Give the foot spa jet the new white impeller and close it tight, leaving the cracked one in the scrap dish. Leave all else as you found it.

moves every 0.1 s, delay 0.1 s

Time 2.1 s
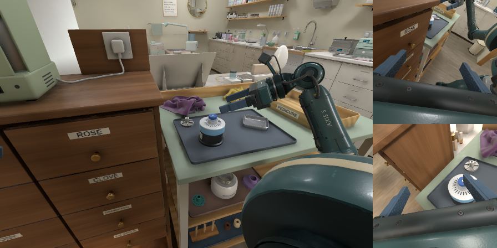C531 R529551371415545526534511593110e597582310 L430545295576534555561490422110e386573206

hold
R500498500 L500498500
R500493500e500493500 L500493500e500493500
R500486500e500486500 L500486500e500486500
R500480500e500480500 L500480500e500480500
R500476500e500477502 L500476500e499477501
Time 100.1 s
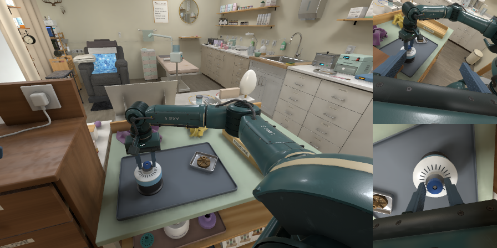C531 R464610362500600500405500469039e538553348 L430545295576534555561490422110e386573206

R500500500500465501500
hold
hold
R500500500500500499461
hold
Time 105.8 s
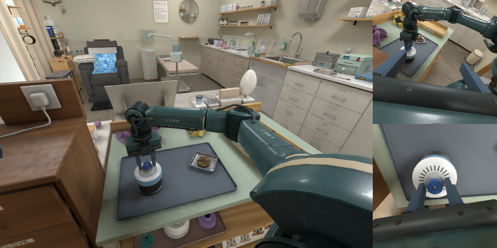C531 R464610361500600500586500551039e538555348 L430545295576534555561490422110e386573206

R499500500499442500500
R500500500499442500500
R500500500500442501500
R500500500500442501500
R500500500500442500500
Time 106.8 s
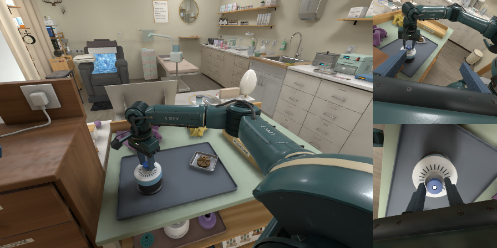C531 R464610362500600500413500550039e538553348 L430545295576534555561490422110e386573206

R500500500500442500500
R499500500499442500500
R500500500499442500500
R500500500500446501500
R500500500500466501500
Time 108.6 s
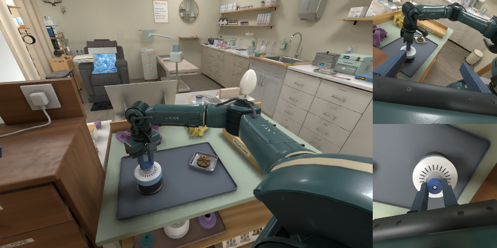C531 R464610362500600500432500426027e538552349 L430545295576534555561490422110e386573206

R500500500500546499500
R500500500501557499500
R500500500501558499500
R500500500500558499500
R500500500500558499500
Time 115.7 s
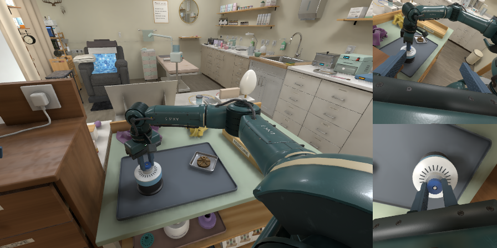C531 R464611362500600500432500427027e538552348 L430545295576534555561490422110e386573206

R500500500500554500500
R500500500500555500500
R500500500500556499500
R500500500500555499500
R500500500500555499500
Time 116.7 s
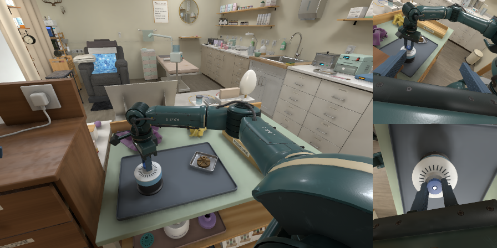C531 R464611362499600500452500588027e539554348 L430545295576534555561490422110e386573206

R500500500500556499500
R500500500500555499500
R500500500500555499500
R500500500500555499500
R501500500499555499500e499500500
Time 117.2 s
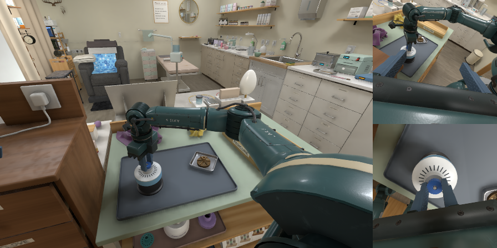C531 R464611362499600500547500588027e539555348 L430545295576534555561490422110e386573206

R501500500499555499500
R500500500500555499500
R500500500500554499500
R500500500499547499500
R501500500499539499500
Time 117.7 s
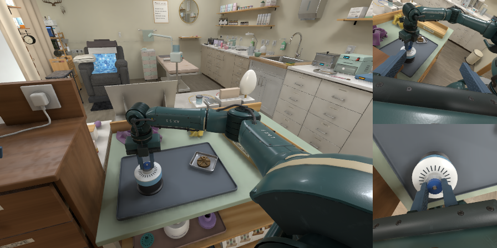C531 R464611361499600501600501509027e539557348 L430545295576534555561490422110e386573206

R501501500500532499500
R501501500500527499500
R501501500500522499500
R501502500500519499500
R501502500500516499500
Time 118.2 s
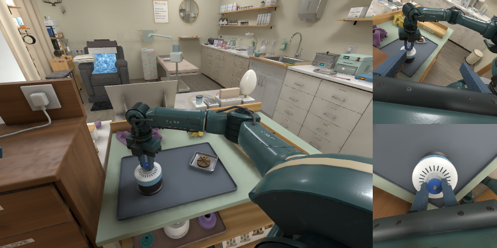C531 R464611362499600500590501456027e539558348 L430545295576534555561490422110e386573206

R501502500499514499500
R501502500499509499500
hold
R501502500500503500500
hold
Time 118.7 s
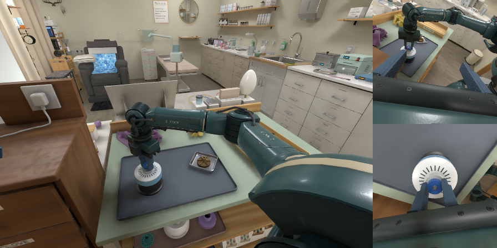C531 R464611362500600500581500442027e538558348 L430545295576534555561490422110e386573206

hold
R500502500500501499523
hold
R500501500500501500500
hold
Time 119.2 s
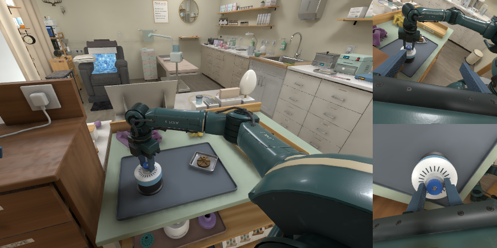C531 R464611361500600500581500441042e538558347 L430545295576534555561490422110e386573206

R500498500
R500488500501499500500
R500478501502496500500
R504473500505491500500
R508473500507487500540
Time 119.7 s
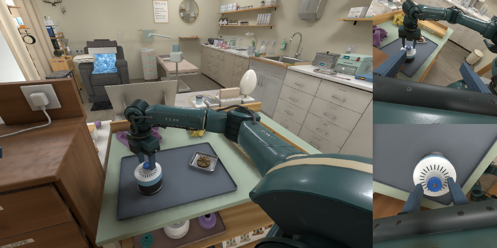C531 R464607362500600501581501442050e538556348 L430545295576534555561490422110e386573206

R514476498509484499500
R518479497509483499500
R521484496509483499500
R524486496509484500500e529490498
R525489495509484500500e532490496
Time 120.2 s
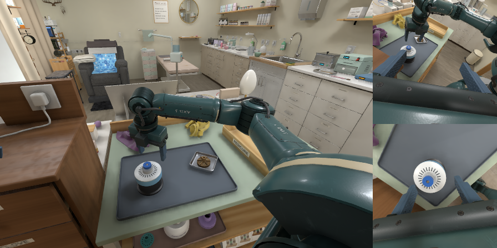C531 R472595361498599517594507467081e547551348 L430545295576534555561490421110e386573206

R526491495509484499500
R526495495508484499500
R525498495508484499500
R520500496507487499500
R514503496505490499500
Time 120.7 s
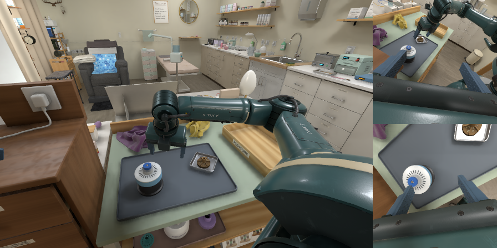C531 R485592358492595531599510497090e565548345 L430546295576534555561490421110e386574205

R507503498503495500500
hold
R500500500500500500500
R500500500
hold
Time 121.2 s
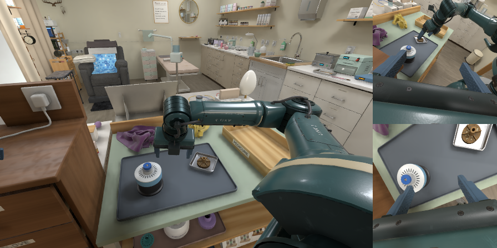C531 R489593357489593535599509507090e570548344 L430546295576534555561490422110e386573205

hold
hold
hold
hold
hold
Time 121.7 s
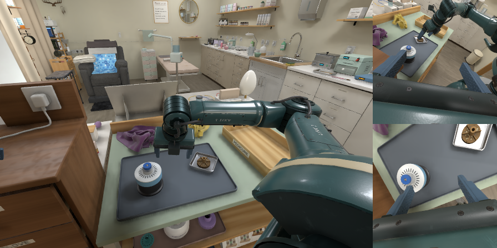C531 R489593357489593535599509507090e570548344 L430546295576534555561490422110e386573205

hold
hold
hold
hold
hold
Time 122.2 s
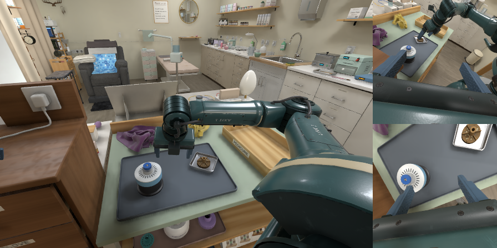C531 R489593357489593535599509507090e570548344 L430546295576534555561490422110e386573205

done
